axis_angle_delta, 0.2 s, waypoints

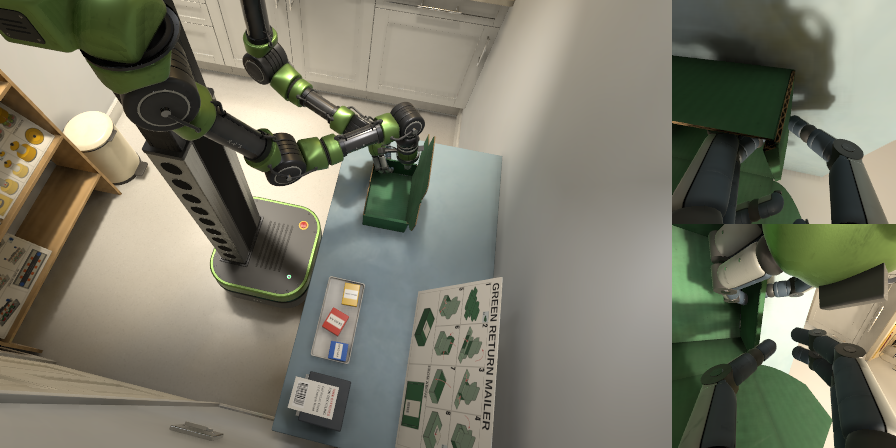R 533 141 1009, 1 53 -85, -30 81 51, 16, tips 0 -17 145, 12 16 147, -12 16 147. L 490 126 931, 45 -15 -88, 5 99 -14, 4, tips 0 12 144, 12 -10 145, -12 -10 144. Base. Camera 476 -634 2105, -8 40 -91, 97 22 1

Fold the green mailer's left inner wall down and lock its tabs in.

right position: 0.1 -1.1 -2.2; gripper: 1.6; thumb: 0.0 0.0 0.0; index: 0.0 0.0 0.0; middle: 0.0 0.0 0.0
left position: 0.1 0.0 -0.4; rotation: -0.30 0.95 -0.09 0.5; gripper: 0.0; thumb: 0.0 -0.2 -0.1; index: 0.0 0.1 0.0; middle: 0.0 0.5 -0.2
base: 0.0 0.0 0.0
